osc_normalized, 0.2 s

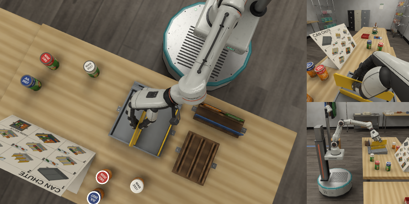R 768 -151 166, 56 1 -83, 1 -100 -1, 0, tips 22 54 176, 33 75 178, 10 75 178, -14 60 80, -31 59 72. Base. Camera 824 -67 1220, -15 -6 -99, -40 91 1

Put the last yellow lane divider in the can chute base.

[-0.029, -0.271, -0.065, 0.000, 0.000, 0.000, 1.00, 0.000, 0.000, 0.000, 0.000, 0.000, 0.000, 0.000, 0.000, 0.000, 0.000, 0.000, 0.000, 0.000, 0.000, 0.000, 0.000, 0.000, 0.000]
